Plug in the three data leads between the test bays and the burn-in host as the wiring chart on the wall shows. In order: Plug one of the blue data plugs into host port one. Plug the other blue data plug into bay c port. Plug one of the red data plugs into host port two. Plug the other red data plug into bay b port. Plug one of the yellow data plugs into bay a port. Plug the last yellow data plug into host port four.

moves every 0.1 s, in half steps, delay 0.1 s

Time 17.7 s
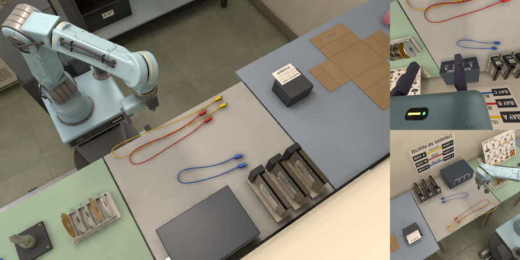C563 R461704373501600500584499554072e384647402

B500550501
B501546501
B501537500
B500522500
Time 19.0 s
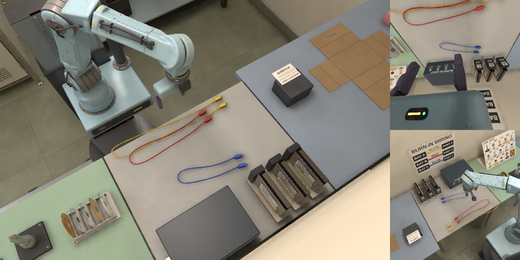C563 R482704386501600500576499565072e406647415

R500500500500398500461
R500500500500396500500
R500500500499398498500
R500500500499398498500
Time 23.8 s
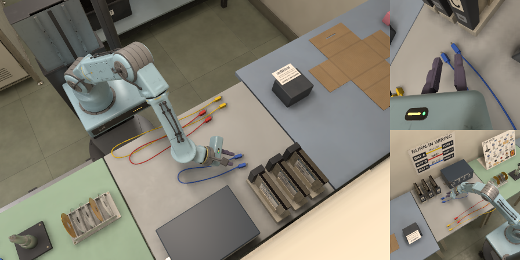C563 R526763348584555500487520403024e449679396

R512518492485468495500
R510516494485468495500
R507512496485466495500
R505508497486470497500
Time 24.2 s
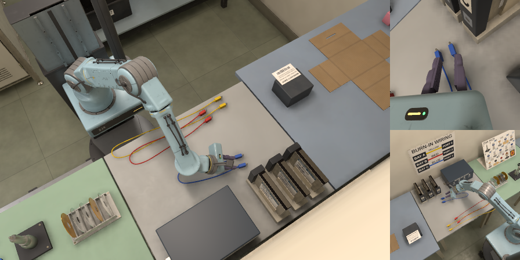C563 R529767346584553515512509401024e451687389

R503506498489476498500
R502502499494486499500
hold
R500500500500498500500
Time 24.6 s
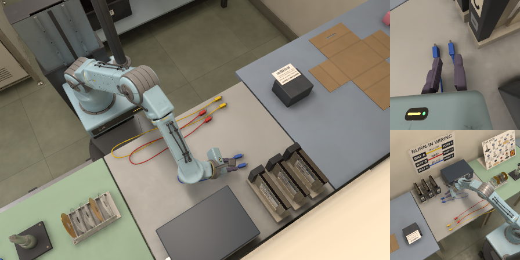C563 R530768345581553525530500404024e451691385

hold
hold
R512506504
R523514509
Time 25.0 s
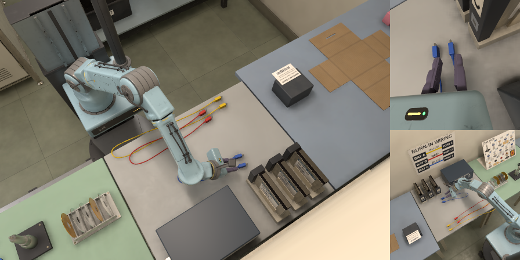C563 R529768345581553526531500405024e451691385

R529524512
R528528511
R524528508
R520526506
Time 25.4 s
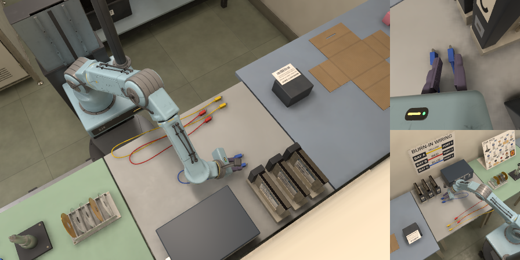C563 R535773348581553526531500405024e455696385

R514518503
R507512503500502500495
R502504503
R499500506
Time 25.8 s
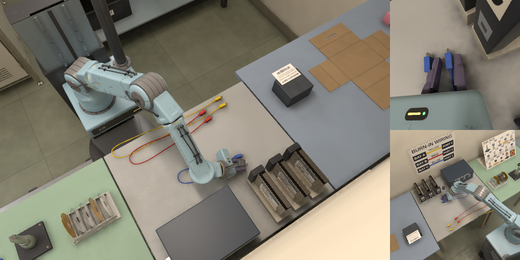C563 R538777349581553526530500405023e457700385

hold
hold
hold
R500500500500500500481
hold
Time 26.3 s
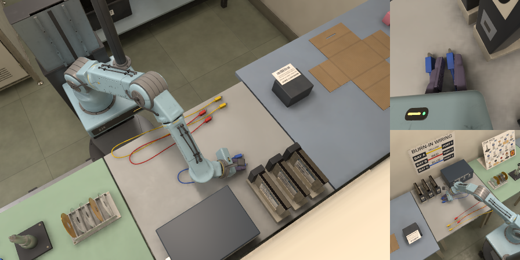C563 R538777349581553525530500404019e457699386

hold
hold
hold
hold
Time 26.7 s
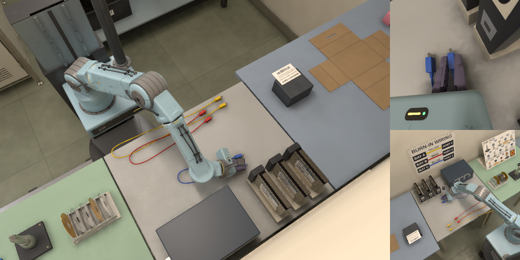C563 R538777349581553525530500404011e457699386

hold
hold
R495488508508504497500
R488476515516510495500
R479464518523516492500
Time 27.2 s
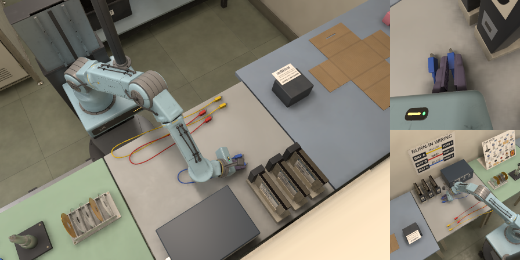C563 R538776350582551526528504404011e457698386

R474462519527518490500
R475466516529518489500
R475474509530520491500
R476484499530520491500
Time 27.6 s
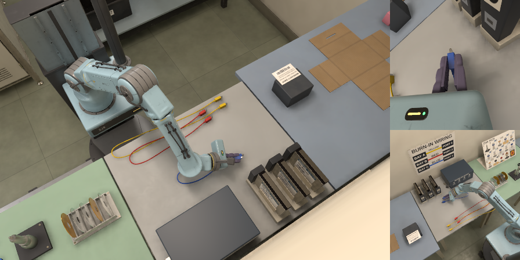C563 R532768354589540523515522404011e450690385

R476490492530520491500
R475494487529518489500e481496481
R475492487529518489500e481498481
R475492483530520491500e476496477
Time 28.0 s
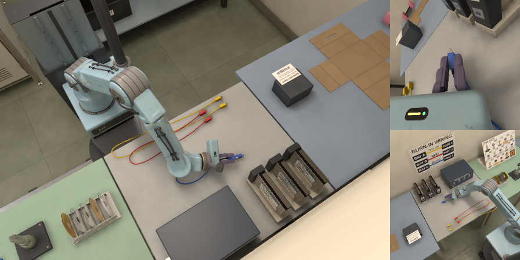C563 R527766352594528517503542409011e445687381

R472490482530520491500
R472490482529520489500
R471492481529520489500
R472492478530518491500
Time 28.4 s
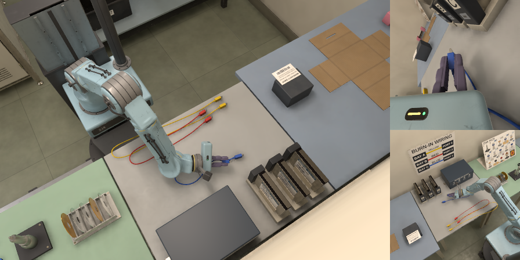C563 R521764348598518507494562421011e440686376

R472492478530518491500
R473494477527520490500
R472494475527520490500
R474494474530520491500
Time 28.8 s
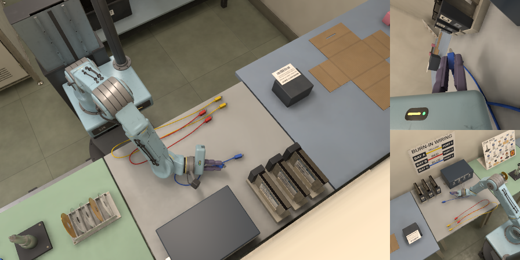C563 R514762343599510496489578438011e434686371

R476494473530520491500
R480494472529520489500
R481494470529520489500
R483492470530520491500
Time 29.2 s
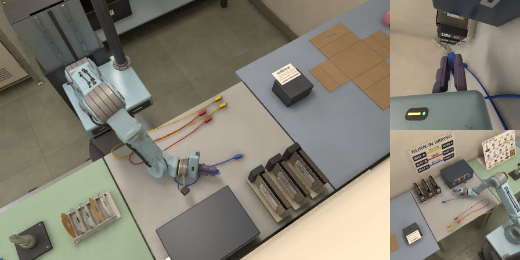C563 R509761337598505483488590459011e428686367

R484494472530520491500
R487502475527520490500
R488510477530520491500
R488516481530520491500
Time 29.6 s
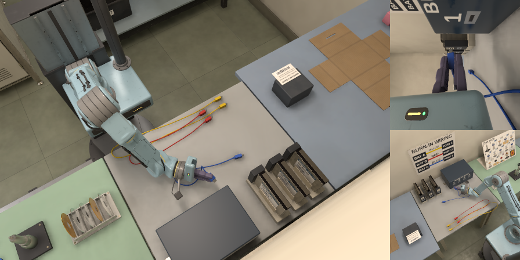C563 R506761331595503469491598481011e424687364

R489520486528518492500
R495518492522516493500
R497514495517512494500
R497508499510506496500
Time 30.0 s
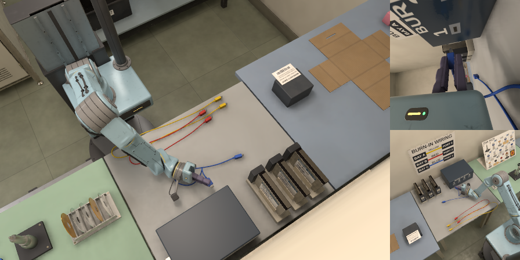C563 R504764328591504458496600501011e423689361

R497504499
hold
R500500500500500500500
R501502497
R505506485
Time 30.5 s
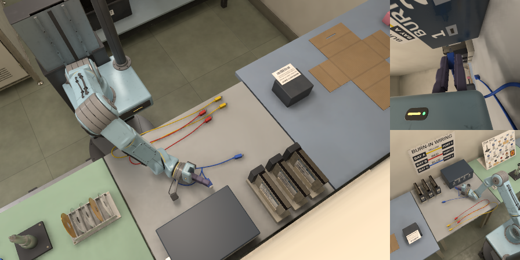C563 R504765328590505456497600504011e422690360

R509510473
R509510470
R509508473501502502500
R507504481
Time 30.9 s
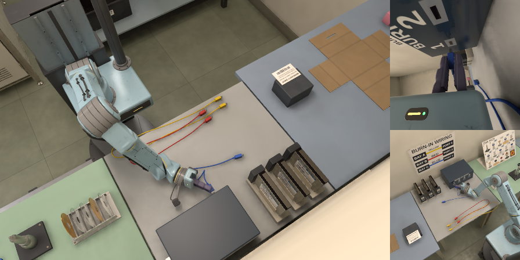C563 R505767323590505456497600504011e423693359

R508500486
R506500487
R508500486
R509500487
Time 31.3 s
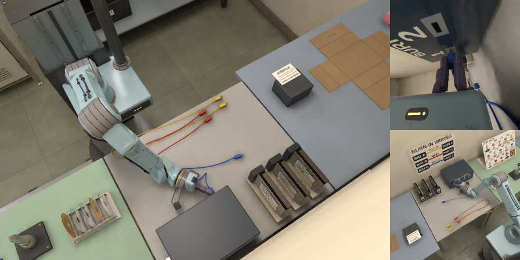C563 R506767320590505456496600505011e424694358

R509500487
R510500486
hold
R509500485
hold
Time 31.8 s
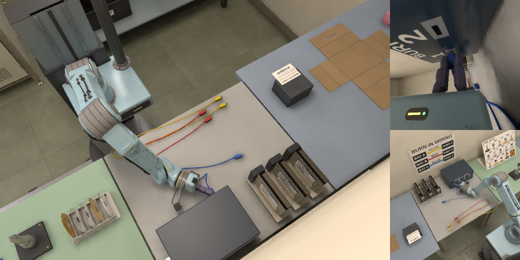C563 R507767320590505456497600505011e424694358

R509500485500502500500
R508500486
R508500486
R508500486
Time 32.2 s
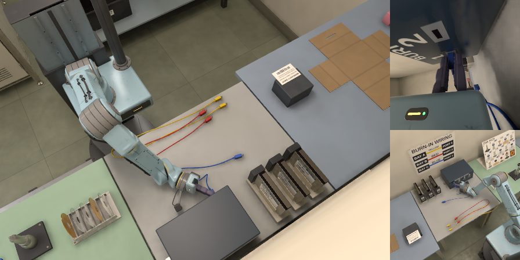C563 R507767319590505456497600505011e424695358

hold
hold
R501500497500500500500
R501500497502502499513
hold
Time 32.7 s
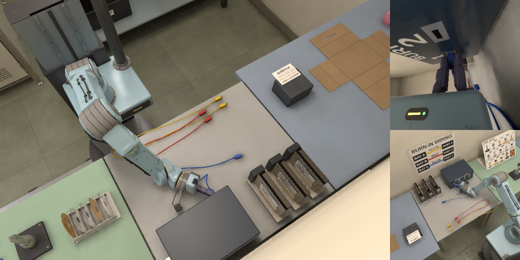C563 R507767319590505457497600504011e424695358

R501498497
hold
R499498498
R488502503500504500500
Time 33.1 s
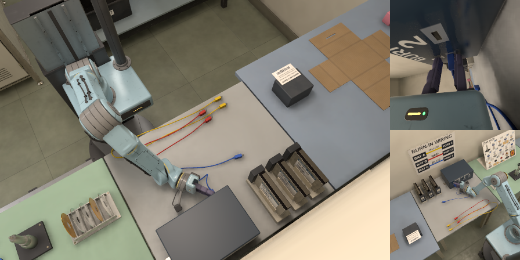C563 R507767318590505456497600505024e424695358

R477504508501510502500
R470502517501512502500
R473496522497508502500
R486476519487498506500
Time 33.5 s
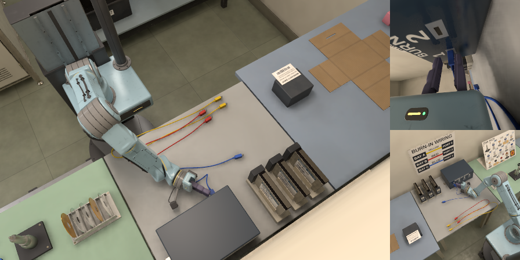C563 R503768320587506451497600506024e423693358

R499456513478486510500
R508448512473480510500
R510450512471478511500
R514460517473480510500
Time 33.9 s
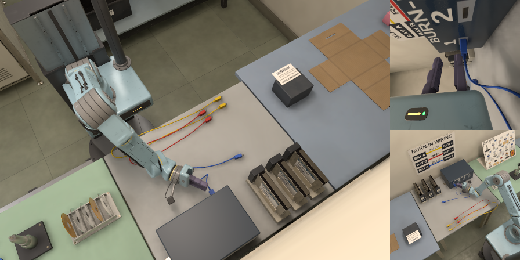C563 R502760324590504457491599490024e422686363

R516470521473480510500
R516482521471478511500
R517492523471478511500
R519496526473480510500
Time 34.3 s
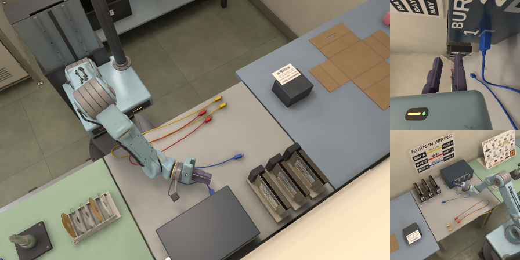C563 R505753328596504471486594468024e423681367

R520498528473480510500
R520502528471478511500
R522504527471480511500
R523504528472480508500
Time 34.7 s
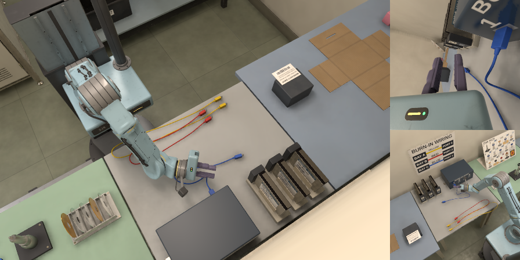C563 R509753334599507485485583447024e426680370

R523506528473478510500
R522508527471480511500
R523506528471480511500
R523508525473480510500
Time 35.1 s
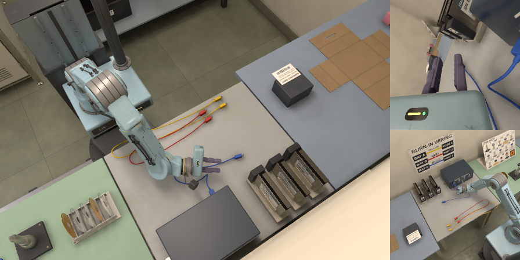C563 R514754340599513498489568428024e431680374

R525508524471478511500
R522510524471480511500
R521508522471480511500
R521510522473480510500
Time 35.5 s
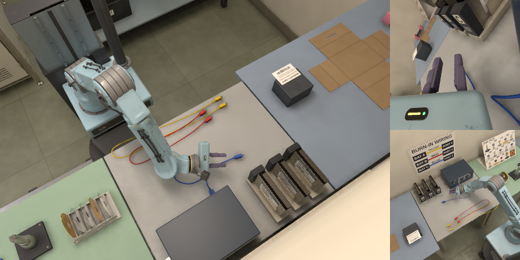C563 R519756345597522509497551414024e436681378

R518510521473480510500
R516512521471480511500
R515514519473480513500
R514520517473480513500
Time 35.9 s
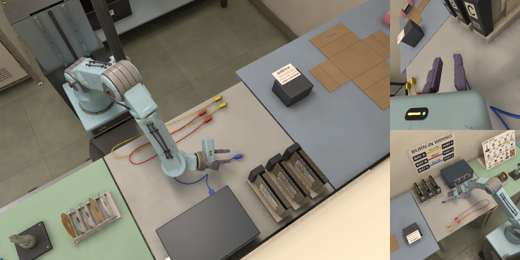C563 R523758350593533518508531405024e441681383

R511526514471478511500
R508530512473480510500
R506534510473480510500
R505528508477482508500
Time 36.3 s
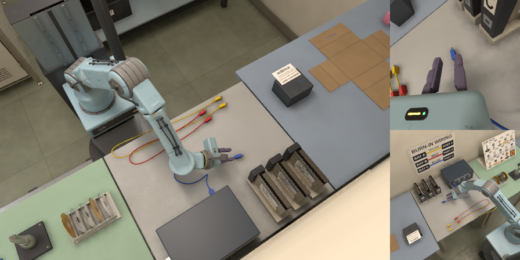C563 R526764353586545524521512403024e446683386

R502522503483488506500
hold
R500502500
hold
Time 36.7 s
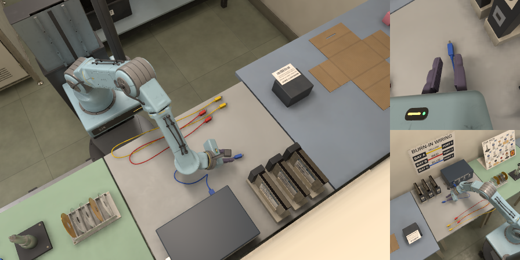C563 R527768354582552525529500404024e449686388

hold
R510508505499500503500
R522516512
R529524515
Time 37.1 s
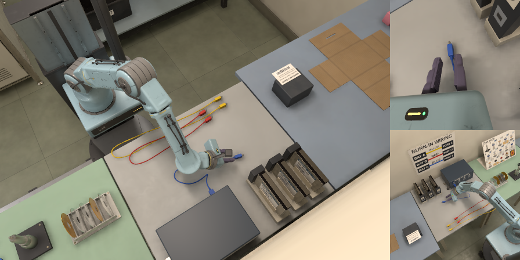C563 R528769355581553525529501404024e450686389

R526526512498500501500
R525528510
R520526509
R512520504
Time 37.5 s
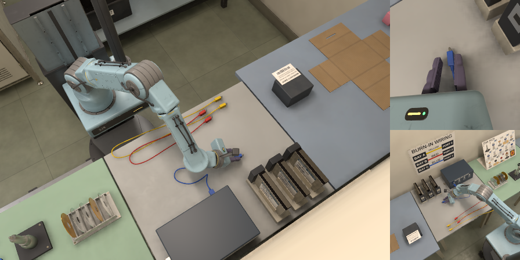C563 R534775358581554525529500404024e454691390

R507512503500500500495
R502506503
R499502506
hold
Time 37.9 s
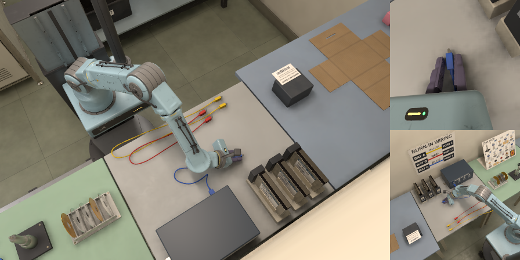C563 R535778359581554525529500404019e456693390

hold
hold
R500500500500500500481
hold
hold
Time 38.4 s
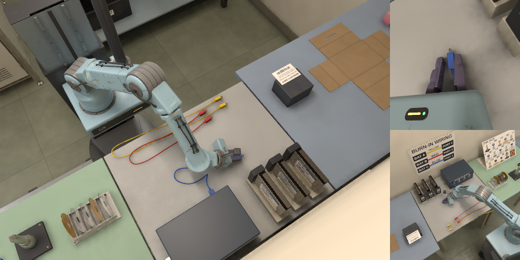C563 R535777359581554525529500404017e456693390

hold
hold
hold
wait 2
R500488500508506497500
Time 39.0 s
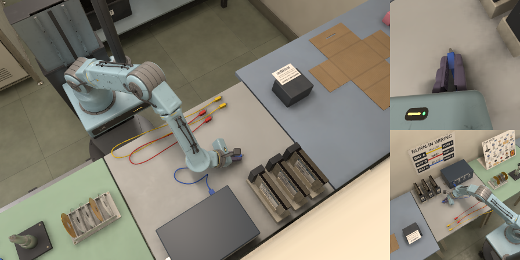C563 R535777359581554525529500404011e456693390

R502474499517512494500
R502464496523516492500
R503462498527518490500
R503464498529518489500
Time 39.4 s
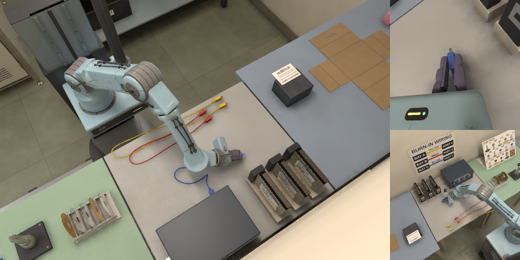C563 R535773359584548524522510403011e453691388

R502472496529518489500
R502482496529520489500
R503488498530520491500
R502490496530520491500
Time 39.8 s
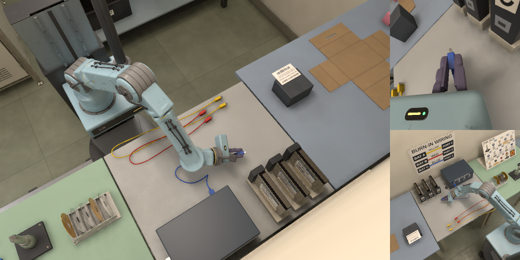C563 R536767358591536521510530405011e449688385

R501490497529520489500
R501490497529520489500
R502488496530518491500
R502490496530518491500
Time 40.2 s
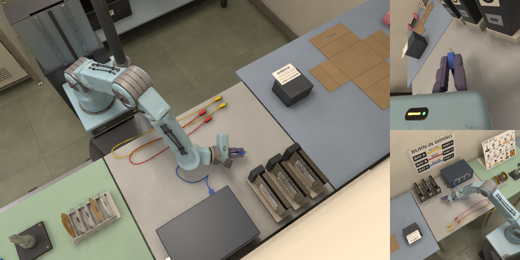C563 R536764357596525513499550413011e447688382

R503490493529520489500
R503492493529520489500
R504494491530520491500
R504494491530520491500
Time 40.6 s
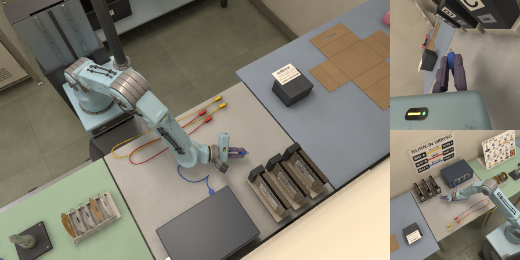C563 R537762356599515504492569428011e445689379

R504496491529520489500
R504496491527520490500
R505498490528520492500
R504498488530520491500
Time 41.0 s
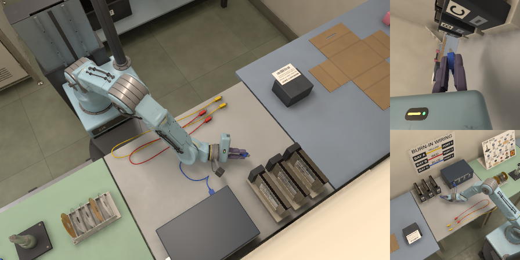C563 R538761354599508491488583446011e444690377

R503498486529520489500
R504496488529520489500
R505494490530520491500
R504500488530520491500
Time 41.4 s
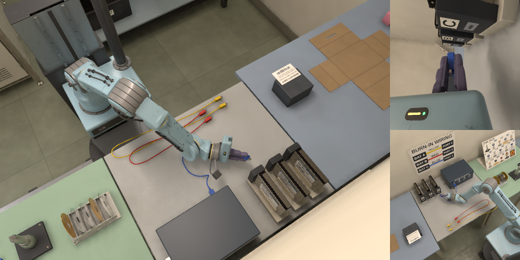C563 R539760351597504478489594468011e443692375

R504508488530520491500
R504516491530520491500
R501518494527520490500
R500516496522516490500
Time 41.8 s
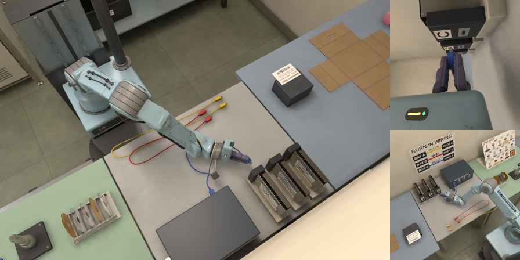C563 R539762349593504465492599491011e444694373

R499514498516512495500
R499508498508506497500
hold
hold
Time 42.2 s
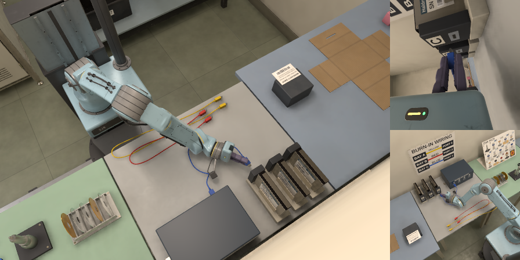C563 R539765348590504457497600504011e445697372

hold
R502500499
R506506491501500502500
R512512485
R513510483
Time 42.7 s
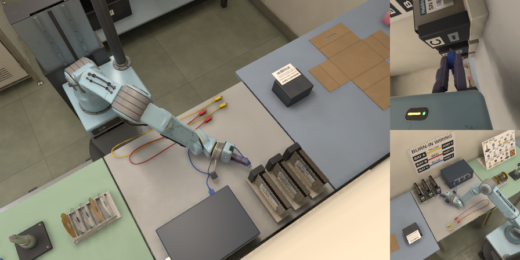C563 R540765347590505457497600505011e445698372

R511508484
R509504485
R508502486
R507500488
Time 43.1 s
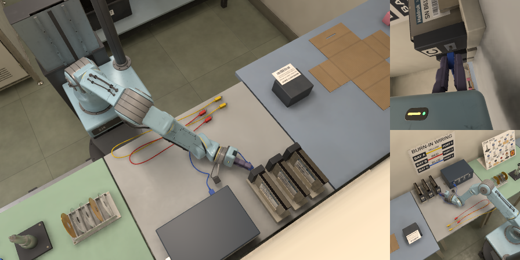C563 R542767344590505457497600505011e447700372

R508500486
R509500485
hold
R509500487
